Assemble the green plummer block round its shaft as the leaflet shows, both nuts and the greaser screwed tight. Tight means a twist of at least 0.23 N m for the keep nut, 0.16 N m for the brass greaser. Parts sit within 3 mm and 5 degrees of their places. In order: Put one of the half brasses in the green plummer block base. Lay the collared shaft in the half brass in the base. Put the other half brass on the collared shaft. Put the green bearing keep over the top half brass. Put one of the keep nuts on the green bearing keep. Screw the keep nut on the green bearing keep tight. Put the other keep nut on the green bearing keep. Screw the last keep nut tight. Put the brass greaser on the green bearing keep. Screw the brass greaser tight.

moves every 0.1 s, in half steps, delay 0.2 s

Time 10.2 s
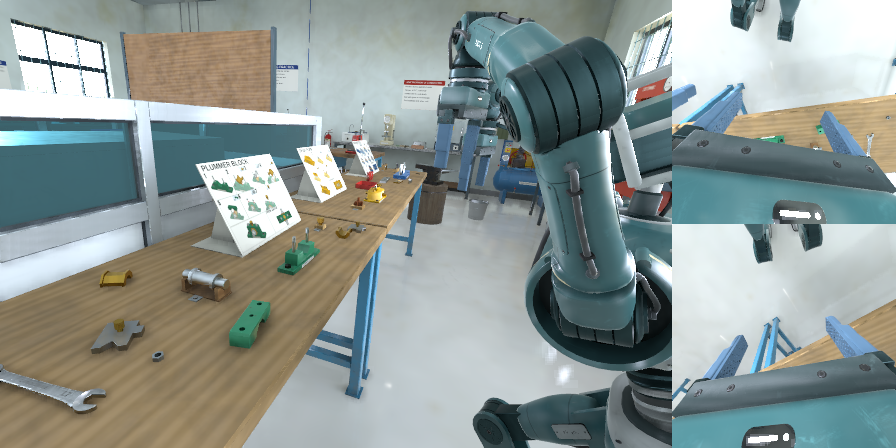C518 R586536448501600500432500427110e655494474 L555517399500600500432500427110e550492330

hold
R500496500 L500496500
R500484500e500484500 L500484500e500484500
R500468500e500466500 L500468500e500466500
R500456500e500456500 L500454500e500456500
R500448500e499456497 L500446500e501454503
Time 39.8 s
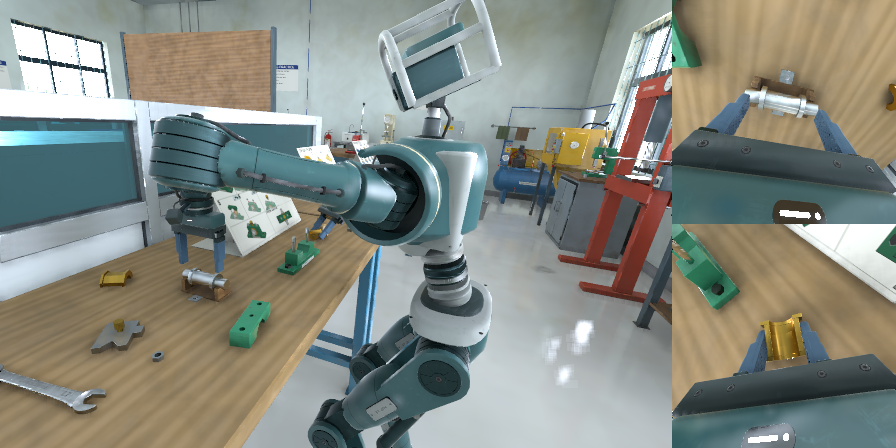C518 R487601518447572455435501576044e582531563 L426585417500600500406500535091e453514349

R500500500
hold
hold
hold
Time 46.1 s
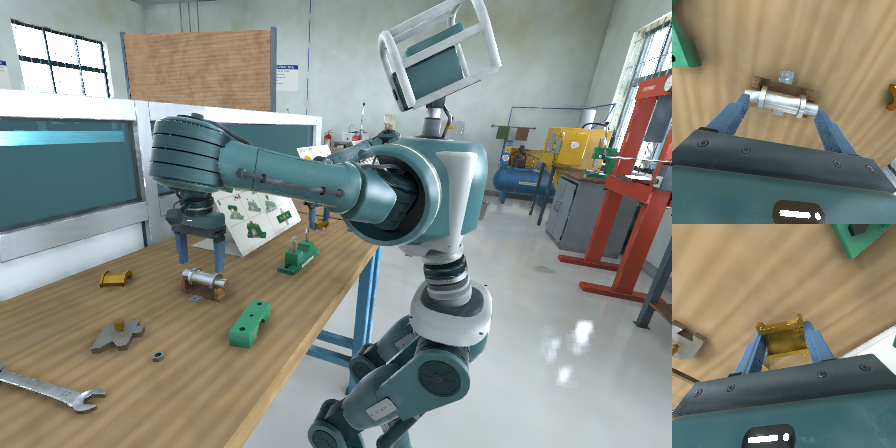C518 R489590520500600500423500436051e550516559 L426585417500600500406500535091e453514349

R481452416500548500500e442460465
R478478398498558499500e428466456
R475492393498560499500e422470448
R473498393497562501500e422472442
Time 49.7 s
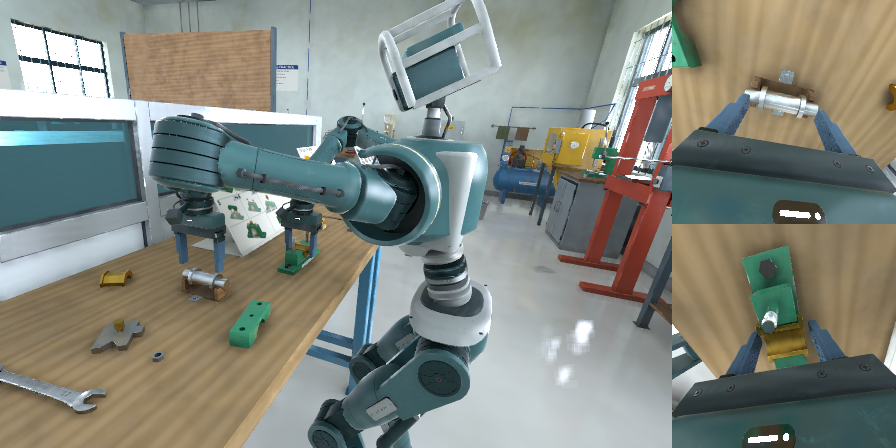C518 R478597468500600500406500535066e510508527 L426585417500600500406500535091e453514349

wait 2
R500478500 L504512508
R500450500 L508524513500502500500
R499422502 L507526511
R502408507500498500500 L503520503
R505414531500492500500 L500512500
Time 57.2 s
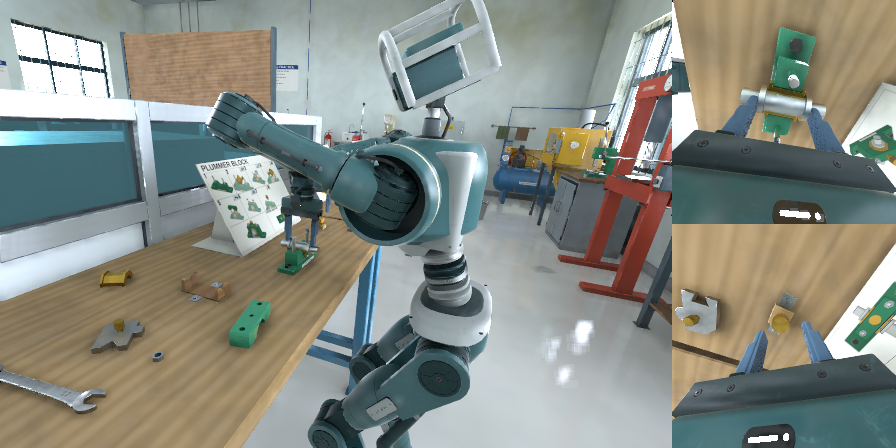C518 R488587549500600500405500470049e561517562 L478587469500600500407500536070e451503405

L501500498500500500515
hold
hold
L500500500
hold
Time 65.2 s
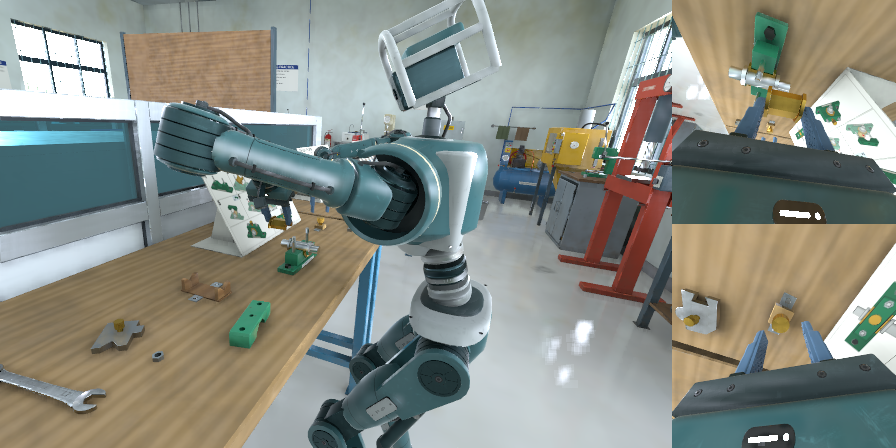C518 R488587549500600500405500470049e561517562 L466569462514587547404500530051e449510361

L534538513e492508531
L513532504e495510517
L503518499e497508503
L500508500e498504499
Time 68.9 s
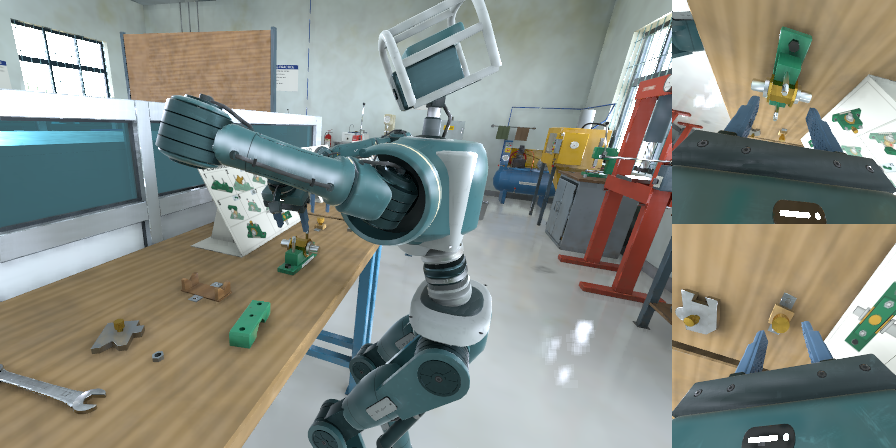C518 R488587549500600500405500470049e561517562 L473572455514590542405500532066e450508360

L462502387480492504497
L467502385479492506500
L476502383479492506500
L483502383480492504500
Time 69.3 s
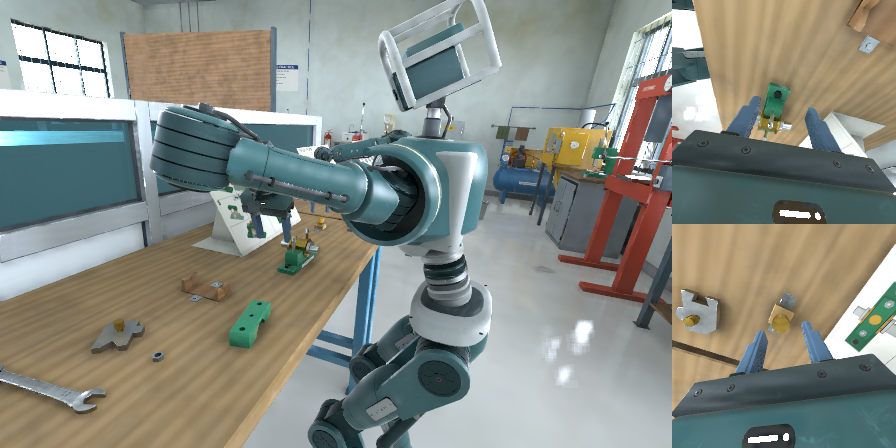C518 R488587549500600500405500470049e561517562 L464572432509595530404501527063e459512340

L490502381480492504500
L494502381480492504500
L500502380480492504500
L502506383480494504500
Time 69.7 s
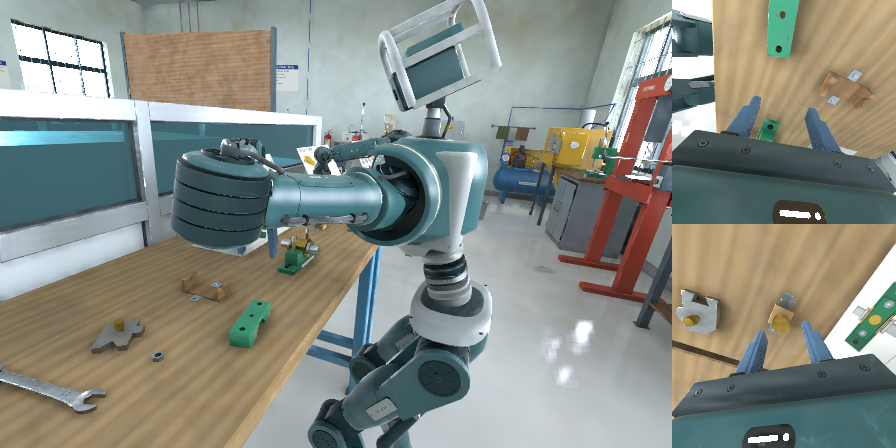C518 R488587549500600500405500470049e561517562 L459572407504598517402500521063e472522324

L502530394480494502500e574568465
L503554413483494501500
L502570446
L502574475e532506491
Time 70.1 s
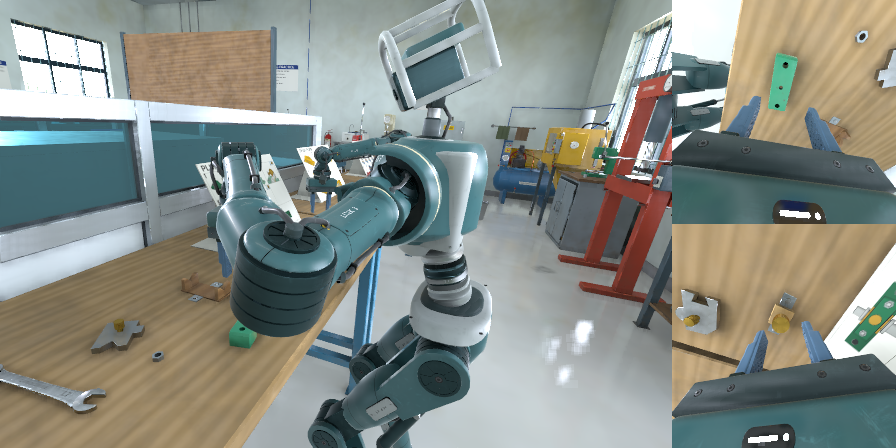C518 R488587549500600500405500470049e561517562 L460574382500600504401500516063e489537313

L500556494
L501534498497500501500
L500516500
hold
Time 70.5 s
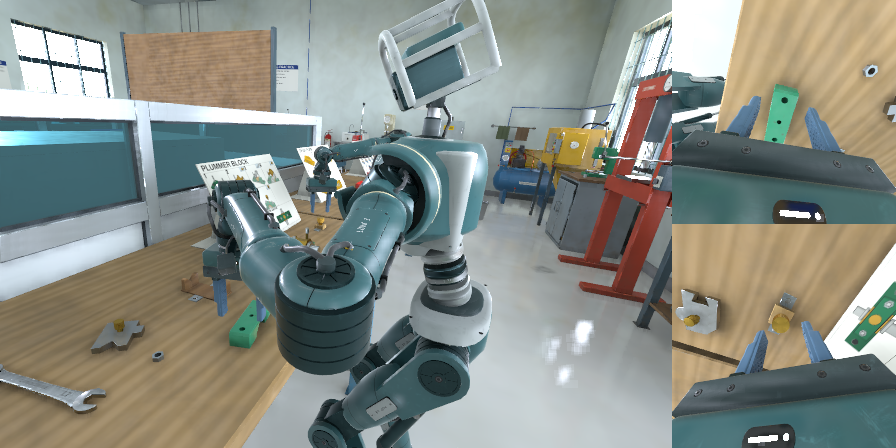C518 R488587549500600500405500470049e561517562 L460589375501600500401500515063e497541310

hold
L500500500
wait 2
L501508511
L500516519
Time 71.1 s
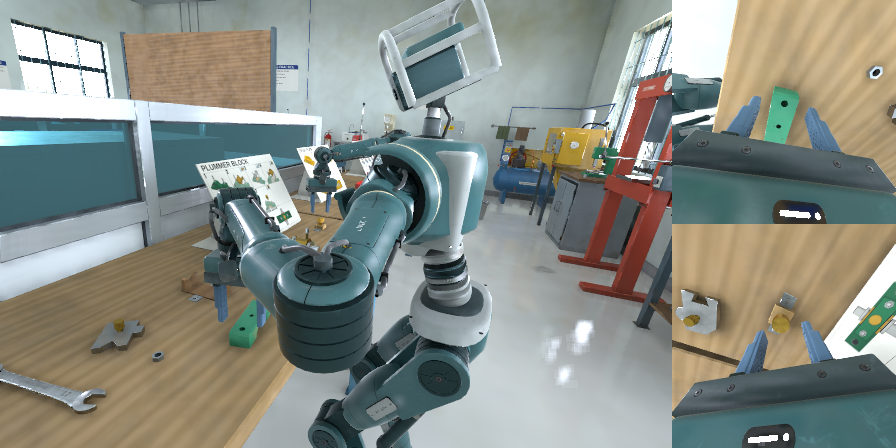C518 R488587549500600500405500470049e561517562 L460591375500600500401500515063e497540310

L501524517
L501528511
L501524504
L500516500
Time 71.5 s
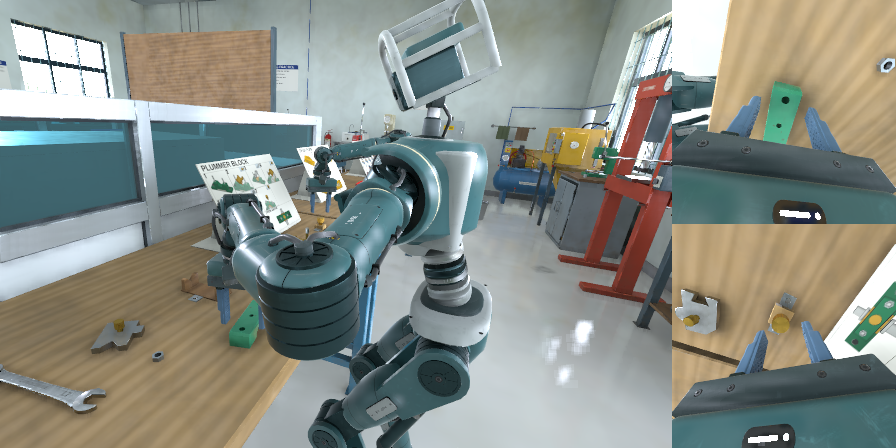C518 R488587549500600500405500470049e561517562 L460594378500600500401500515063e494538311

L500508500
hold
hold
L500500500500500500460
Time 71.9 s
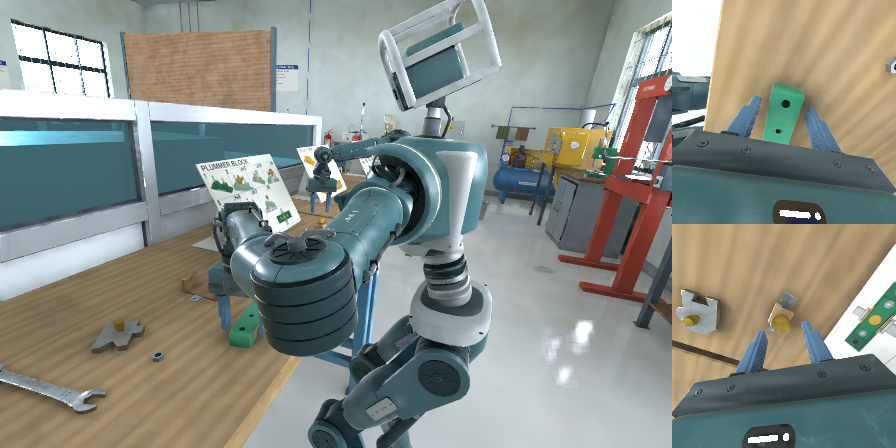C518 R488587549500600500405500470049e561517562 L460598379500600500401500515063e493537311

L500500500500500500460
L500500500500500500460
L500500500500500500460
L500500500500500500460
L500500500500500500490
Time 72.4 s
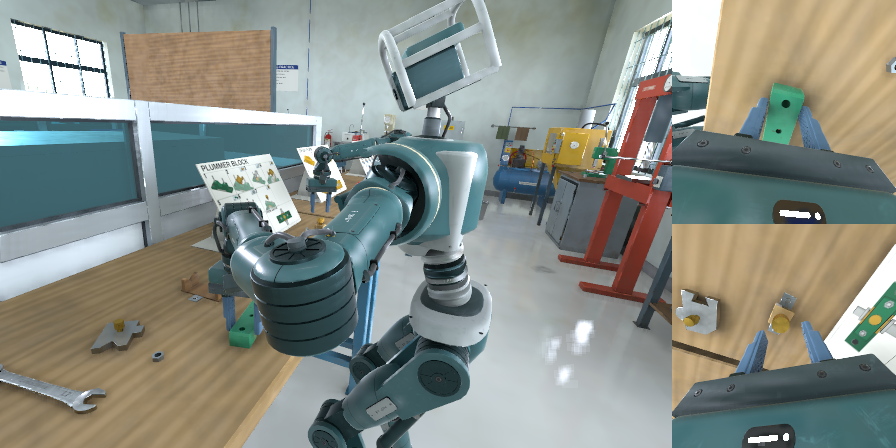C518 R488587549500600500405500470049e561517562 L460598379500600500401500515040e493537311

L500496500500500500490
L500476500500500500490
L499448502
L499414504
L498396508
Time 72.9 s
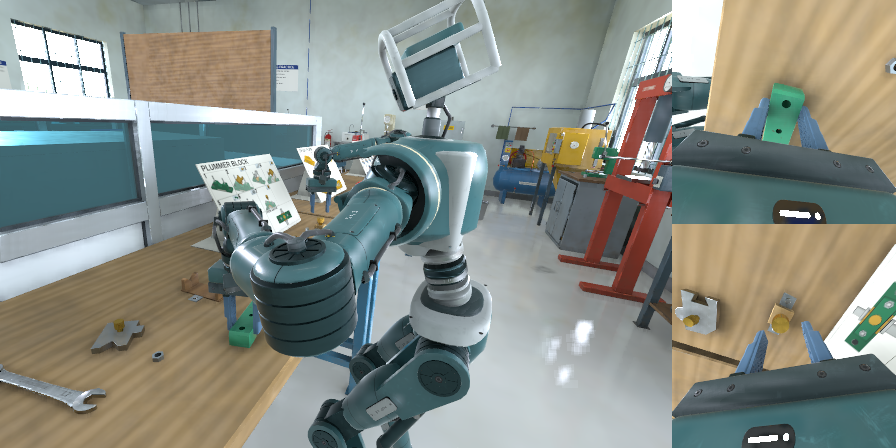C518 R488587549500600500405500470049e561517562 L460596378500600499401500515040e493537311

L497392529
L496402553502502501500
L495434580502506501500
L497466602500508500500
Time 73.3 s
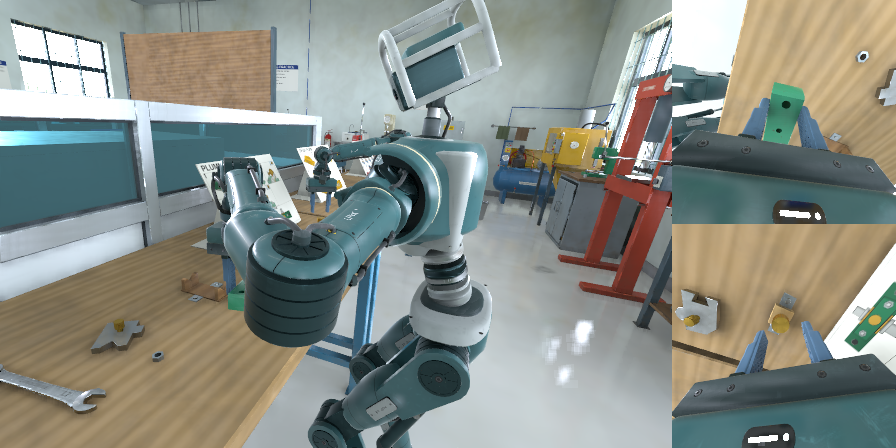C518 R488587548500600500405500470049e561517562 L460576381500600499401500515040e488534313

L496486610500508500500
L498494613502508501500e418432593
L503496614504508501500e428440601
L510496614504506501500e439448606
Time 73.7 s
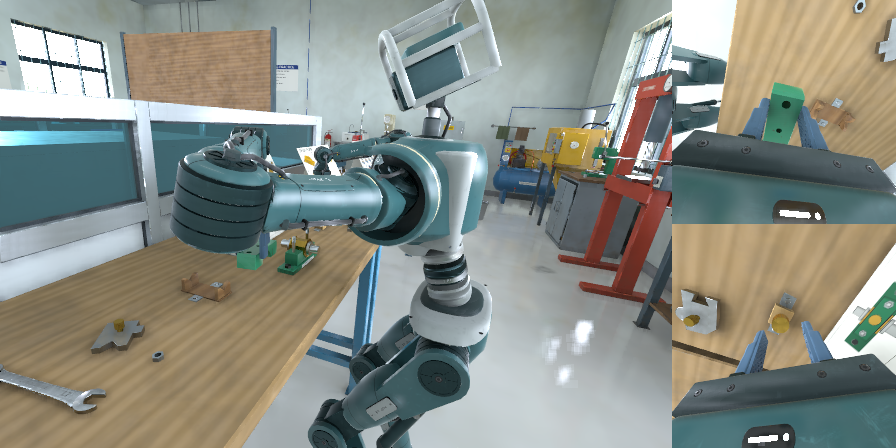C518 R488587549500600500405500470049e561517562 L459568401500600498402500520040e468519328

L519496613503508499500e447458613
L523496612503508499500e457466614
L530496610504508501500e469472616
L537496608504508501500e479476617
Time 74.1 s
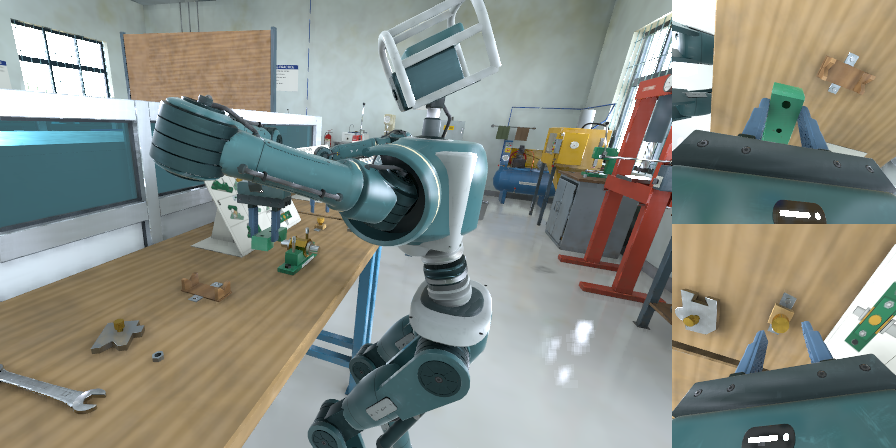C518 R488587549500600500405500470049e561517562 L462568425500600498403501526040e454508352

L542494606504508499500e489482614
L543494604504508499500e498484611
L539498590502506501500e504490598
L531502573502504501500e507498578
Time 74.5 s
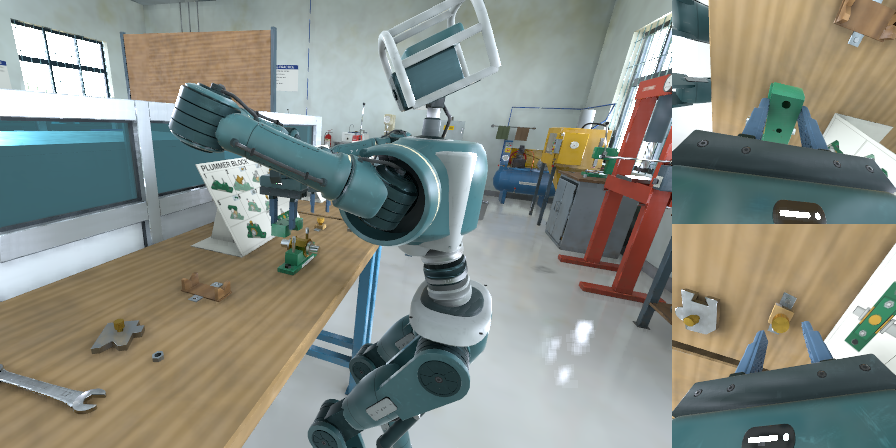C518 R488587549500600500405500470049e561517562 L469568448500600498405501532040e449502378

L518508548504504499500e504502545
L507510523
L501506509
L501500504
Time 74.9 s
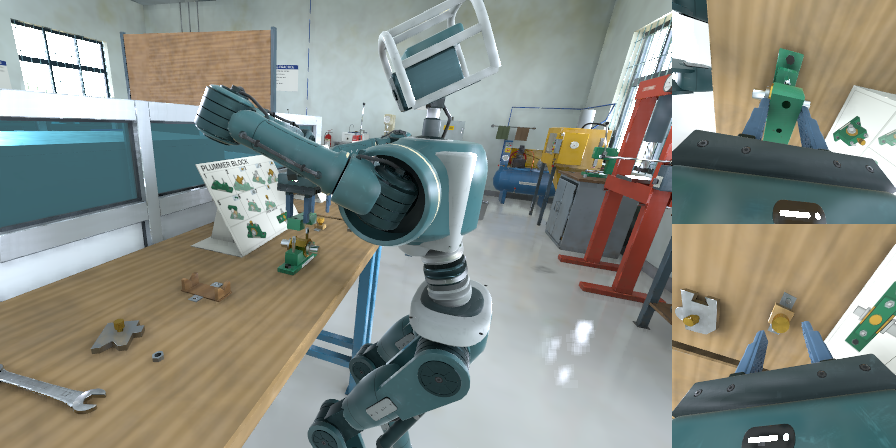C518 R488587549500600500405500470049e561517562 L476569464500600498406500535040e450501395

hold
L499496502
hold
hold
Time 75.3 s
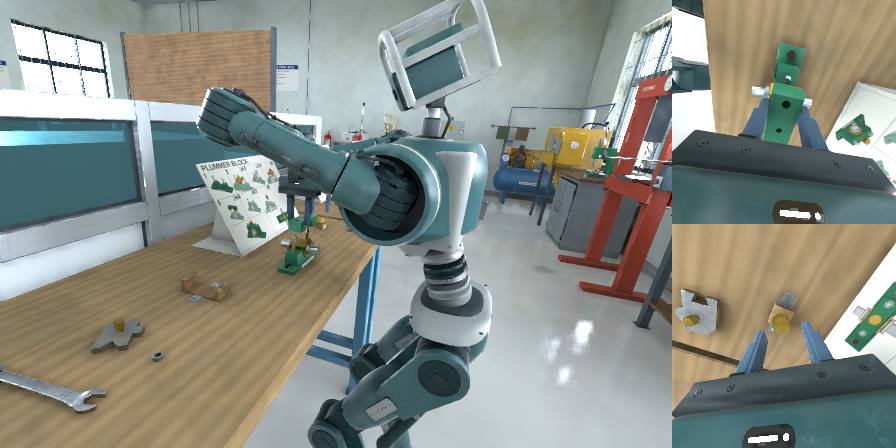C518 R488587549500600500405500470049e561517562 L477571465500600499407500536040e450502397

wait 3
L499496491505500497500
L495498482509500497500
L494500479509500499500
L496500486507500498500
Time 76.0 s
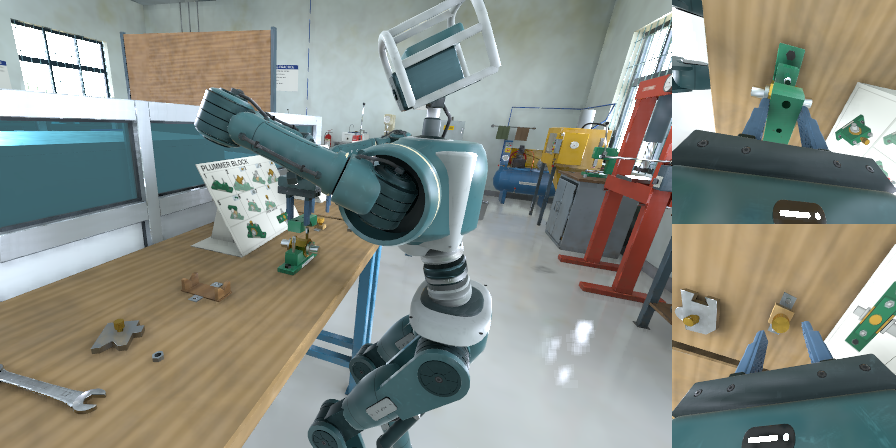C518 R488587549500600500405500470049e561517562 L477571464501600500407500536040e449502395

L498502493
L501506498
L500510500
L502512501
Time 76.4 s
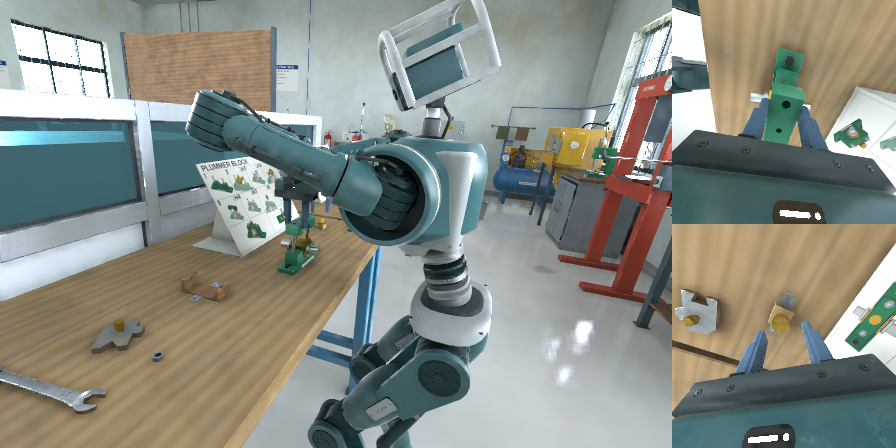C518 R488587549500600500405500470049e561517562 L475572461502600505407500536040e448504390

hold
hold
hold
hold
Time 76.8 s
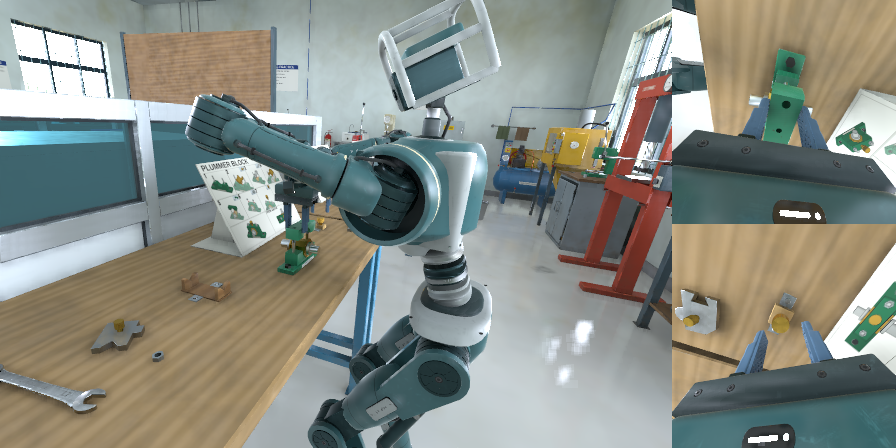C518 R488587549500600500405500470049e561517562 L476575461502600505407500536040e447505390

L500510500
L500524500
L501532498
L500530500e498510506
L503524499
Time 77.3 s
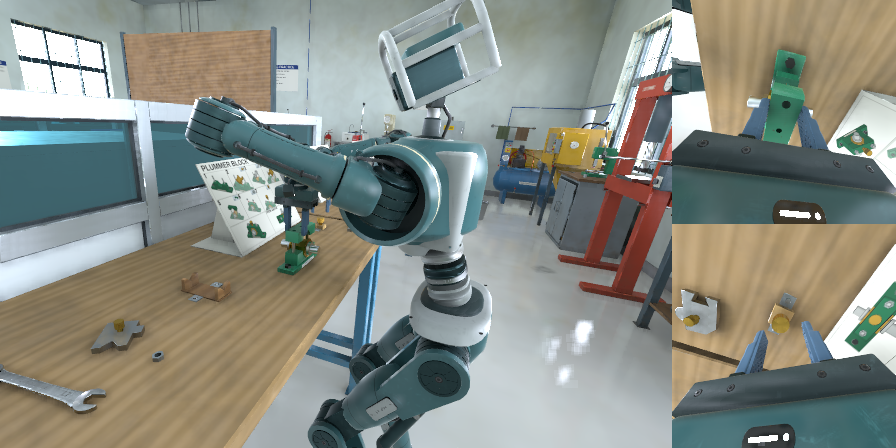C518 R488587549500600500405500470049e561517562 L475578461502600505407500536040e447507391

L501516498
L500508500
L500502500
hold
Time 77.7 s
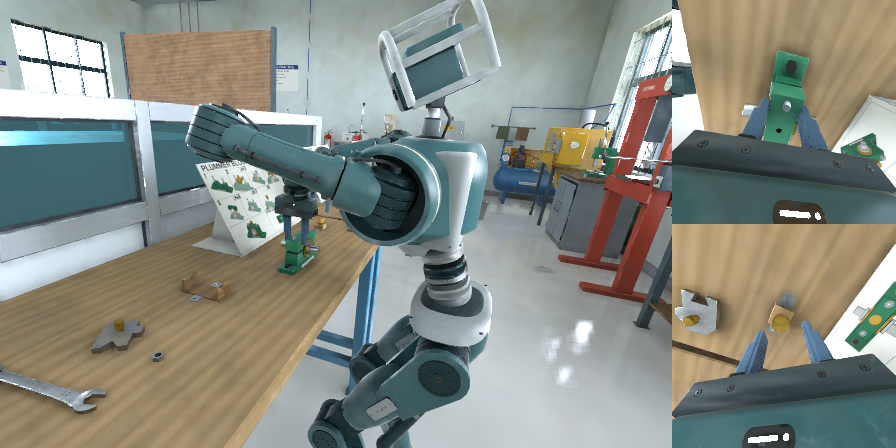C518 R488587549500600500405500470049e561517562 L476584461502600505407500536040e446509392

hold
L501500498499500502515
hold
hold
